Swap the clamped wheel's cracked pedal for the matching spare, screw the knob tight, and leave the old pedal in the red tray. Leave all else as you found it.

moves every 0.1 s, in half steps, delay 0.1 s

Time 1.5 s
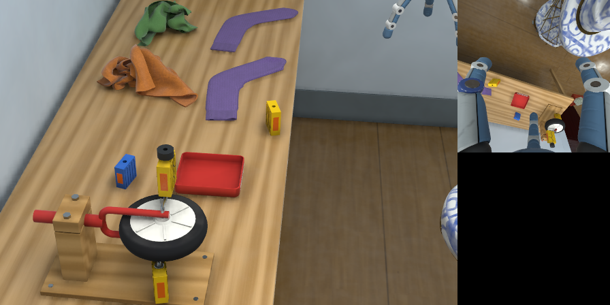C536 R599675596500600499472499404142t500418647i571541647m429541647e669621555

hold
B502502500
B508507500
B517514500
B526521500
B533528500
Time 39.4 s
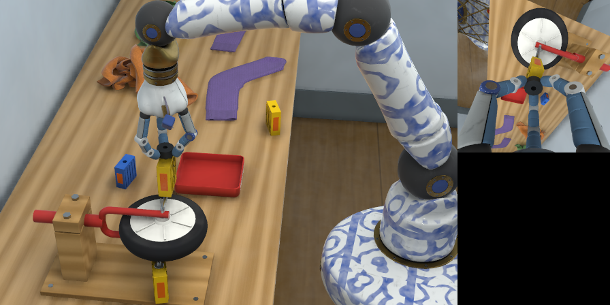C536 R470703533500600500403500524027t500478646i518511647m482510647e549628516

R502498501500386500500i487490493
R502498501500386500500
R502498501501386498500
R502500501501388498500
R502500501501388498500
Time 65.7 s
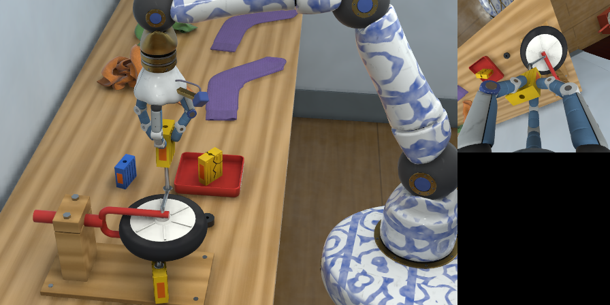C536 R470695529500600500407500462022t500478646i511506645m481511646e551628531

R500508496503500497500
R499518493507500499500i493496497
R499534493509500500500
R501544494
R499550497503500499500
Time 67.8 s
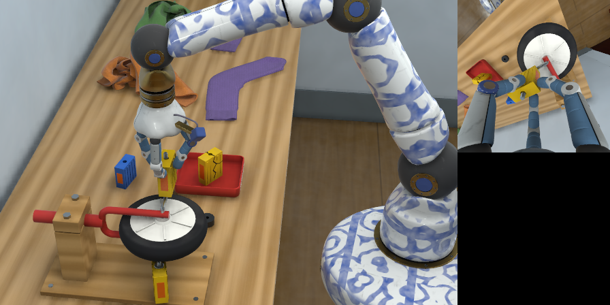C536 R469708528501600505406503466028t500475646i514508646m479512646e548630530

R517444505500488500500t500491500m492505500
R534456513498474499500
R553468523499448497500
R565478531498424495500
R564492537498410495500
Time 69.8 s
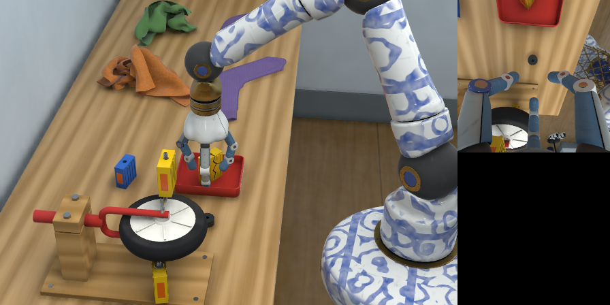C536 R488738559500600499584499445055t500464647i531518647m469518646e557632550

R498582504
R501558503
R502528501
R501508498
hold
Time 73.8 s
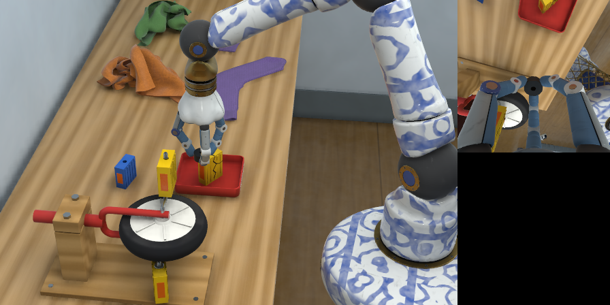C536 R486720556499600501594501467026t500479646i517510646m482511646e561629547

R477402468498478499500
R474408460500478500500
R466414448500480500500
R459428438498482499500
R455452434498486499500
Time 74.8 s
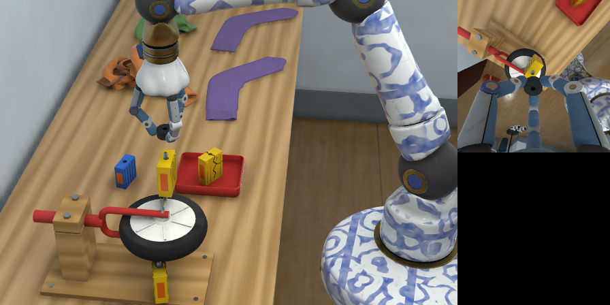C536 R471693533500600500600500493026t500478646i517510646m482510646e552631541

hold
hold
R499516502
R498532504
R500536504
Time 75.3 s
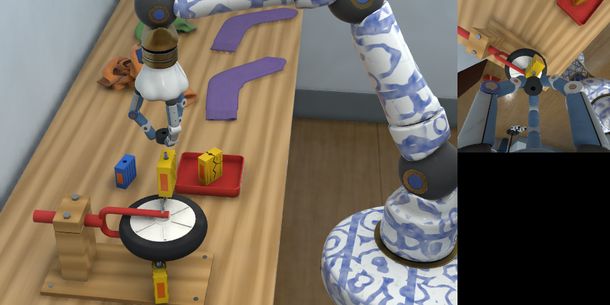C536 R470696533500600500600500493026t500478646i518510646m482510646e551631541

R501530503
R502522501
R500516500
R500512500
R500510500
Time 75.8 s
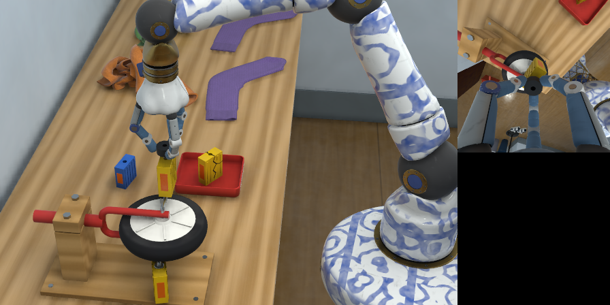C536 R470703533500600500600500493026t500478646i518510646m482510646e551632542

R500508500
hold
Rt500509497i489493495m510493495
Rt500510496i487493494m511492494
Ri486492494m512492494
R500504500500510500500
R500502500500524500500
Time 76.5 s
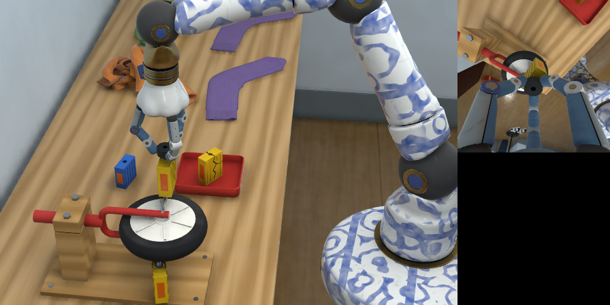C536 R470703533500600500600500492026t500479646i518510646m482510646e551632542

R500502500500544500500
R500504500500562500500
R500504500500586500500
R500504500500604500500
R500502500499614502500
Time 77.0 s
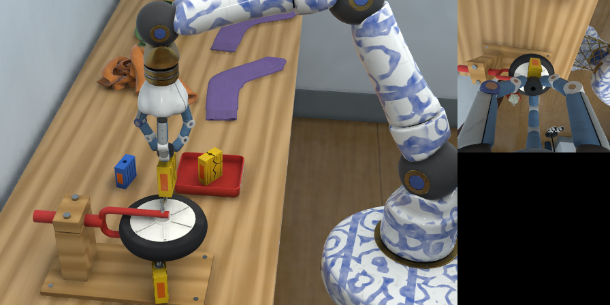C536 R470703533500600500581500442026t500479646i518510646m482510646e551631539

R500502500499616502500
R499504502500616500500
R499504502500614500500
R499502502499614502500
R499502502499616502500
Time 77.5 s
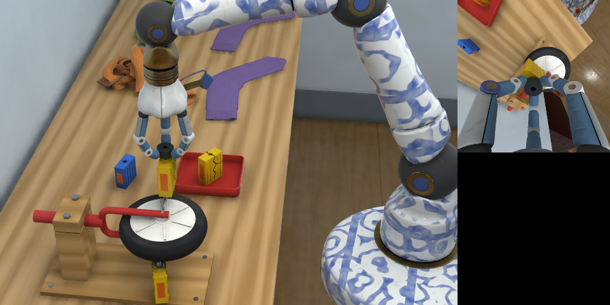C536 R470703533500600500493500400026t500479646i518510646m482511646e551629534

R499504502500616500500
R499504502500614500500
R501502503499616502500
R501502503499616502500
R501502503500616500500
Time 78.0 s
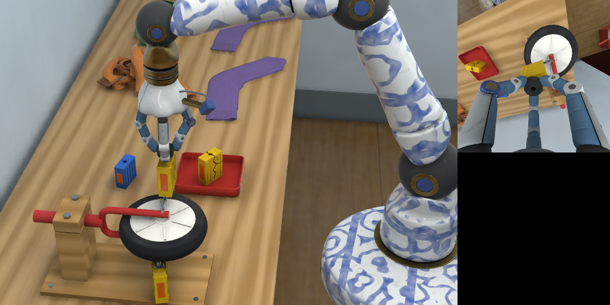C536 R470703533500600500411499455026t500479646i518510647m482511646e551629530

R501502503500616500500
R501502503500616500500
R501502503500616500500
R501504503500614500500
R502502501502616501500t500510496i485493493m511491494
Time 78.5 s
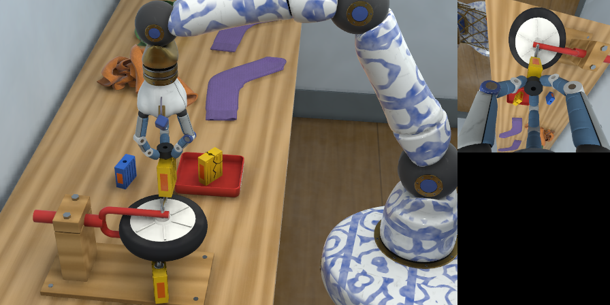C536 R470704533500600499416500554026t500479646i518509647m482511646e550628526

R502502501502616501500
R502502501499616502500
R502502501499614502500
R501502503500614500500
R502504501500616500500
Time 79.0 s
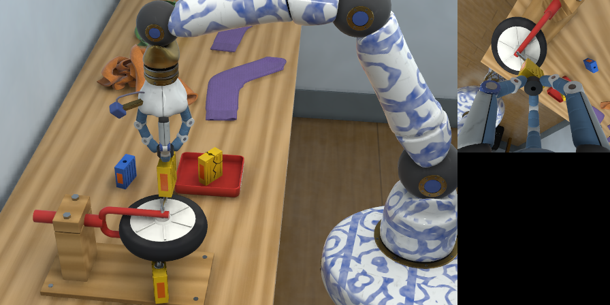C536 R470704533499600500502500600026t500479646i518510647m482510646e550628523

R500502500500616500500
R500502500500616500500
R500504500500616500500
R500502500500616500500e499500493
R499502502500610500500
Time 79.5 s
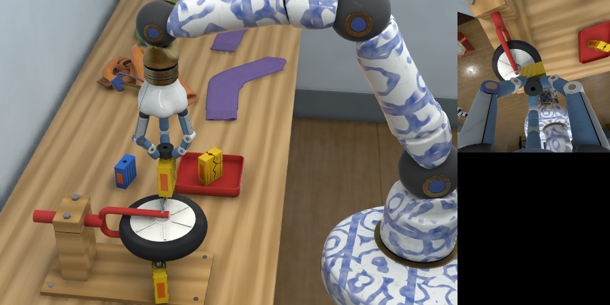C536 R470704533500600500587500549026t500478646i517510646m481510646e549628519

R499502502500586500500
R500502500500558500500
R500504500500542500500e494504473
R500506500501540498500e485512441
R500504500501540498500i488492494e477520418
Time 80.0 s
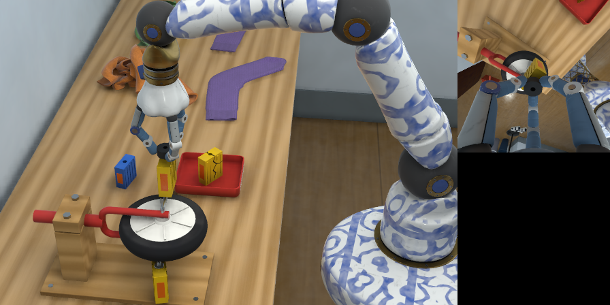C536 R470704533500600499599500489026t500479646i516510646m481510646e549629517

R500502500502536501500e476524420
R500502500502520501500
hold
R499502502
hold
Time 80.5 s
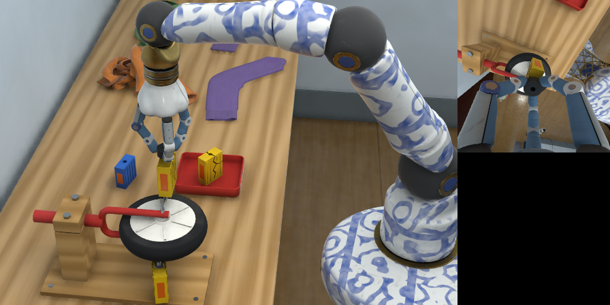C536 R470704533500600500595500470026t500478646i517510646m481510646e545632503

Rt500507497i492495496m508495496
R498502499500496500500t500502499i498499499m502499499
R498500499500490500500t500499500i501500500m499500500
R499500497500482500500t500498500i501500500m499501500
R499500497500470500500t500498500i501500500m498501500
R498498499500452500500t500497500i502501500m498501500
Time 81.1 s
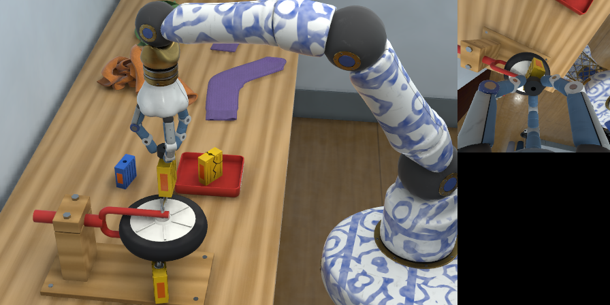C536 R470704533500600500598500479030t500476646i519511647m479511646e545632503

R498498499500434500500t500496500i503501499m497502500
R500500500500412500500t500498500i503501499m498501500
R502500501501396498500
R502500501501388498500i503501500m499501500
R500500500498386499500t500499500
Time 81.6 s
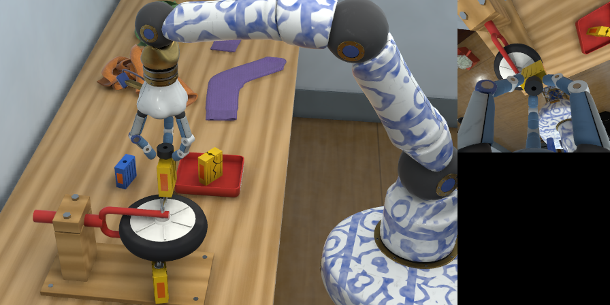C536 R470704533500600501586499550036t500473646i522513646m477512646e546631507

R500498500498386499500m499501500
R500498500500388500500
R500500500500388500500m500501500e502496510
R500500500501388498500
R500500500501386498500
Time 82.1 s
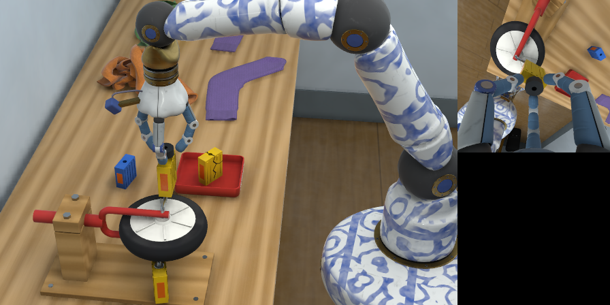C536 R470704533500600500502500600039t500472646i524514646m476513646e548629511

R500500500498386499500
R502500501498386499500
R500500500501388498500
R500500500501386498500
R500498500500386500500
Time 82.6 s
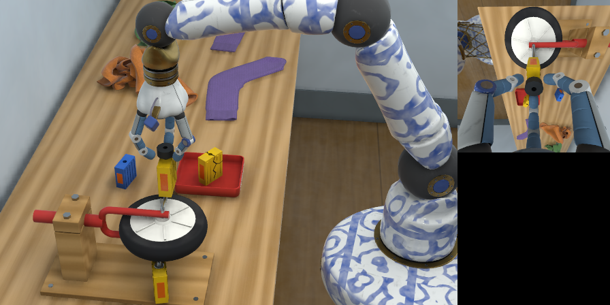C536 R470704533500600500415500553039t500472646i524514646m476514646e549629515

R501498503500388500500
R500500500501388498500
R500500500501386498500
R500500500499386497500
R502500501498386499500
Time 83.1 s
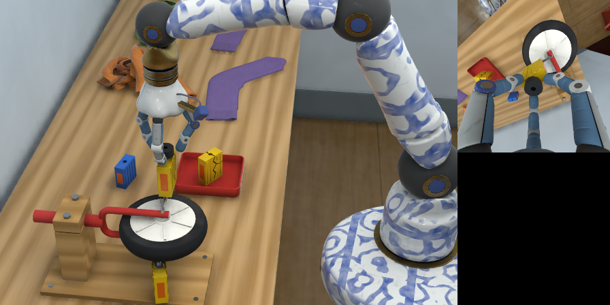C536 R470704533500600500410500456039t500472646i524514646m476514646e549628519

R500500500500386500500
R500500500500388500500
R500500500501388498500
R500500500501388498500
R500500500500388500500
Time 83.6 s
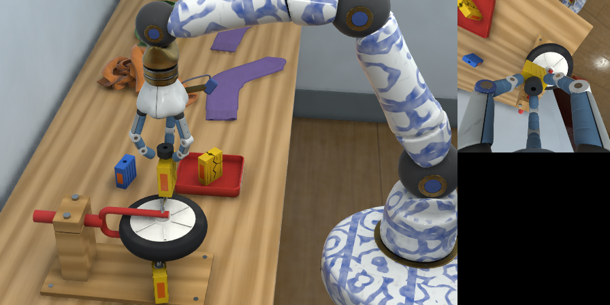C536 R470704533500600500492500400039t500472646i524514646m476514646e550628523

R500500500500388500500
R500500500500386500500e500500504
R500498500501386498500
R500498500501396498500
R502500501500424500500
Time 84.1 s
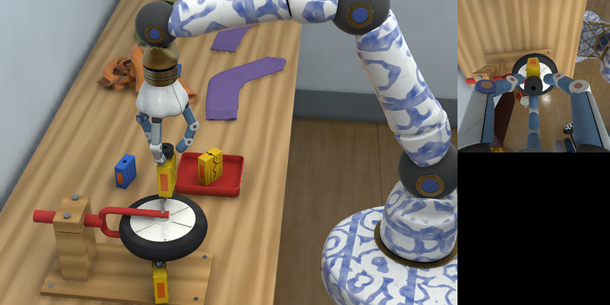C536 R470704533500600500580500440039t500472646i524514646m476514646e550628525

R502500501500448500500
R500498500500460500500
R500502500500462500500e501502513
R500504500500464500500e502506545
R500500500500468500500e502512564
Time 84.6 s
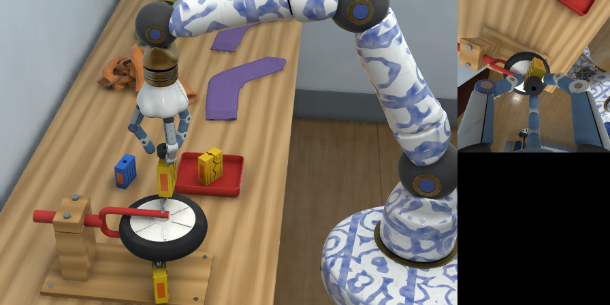C536 R470704533500600500598500482039t500472646i524514646m476514646e550628527

R499496502500482500500
hold
hold
hold
Rt500503500i497499500m502499500
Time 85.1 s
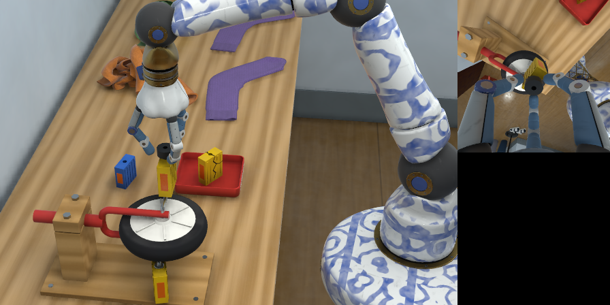C536 R470704533500600500600500494039t500472646i524514646m476514646e551630535

R501500498500502500500t500504500i496498500m503498500
R501500498500504500500
R501500498500504500500t500504500i496498500m503498500
R499498497500506500500t500504500i496498500m503498500
R498498499500508500500t500499500i501500500m503498500
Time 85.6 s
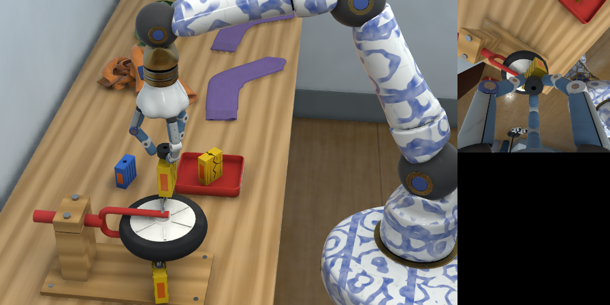C536 R470704533500600500600500491031t500476646i520512647m479512646e551630535

R500500500499516502500i501500500m503498501
R501500498499526502500m503498501
R501500498500546500500t500502500i497498499m501499500
R500500500500564500500t500507498i491495496m506497496
R499500502500586500500t500510496i486493494m510494493
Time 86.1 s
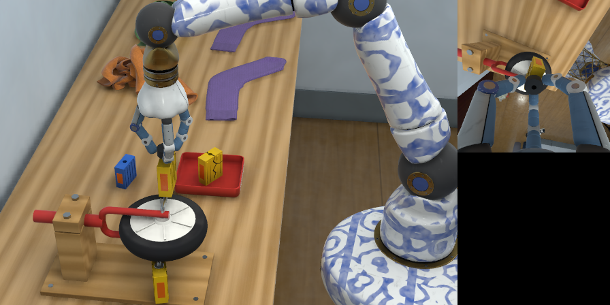C536 R470704532500600500594500465029t500476646i521511647m482510647e551630534

R500498500499602502500t500511496i485493493m512493493
R500498500499612502500t500510496
R502498501499612502500
R502498501500614500500i487494494
R503498499500614500500
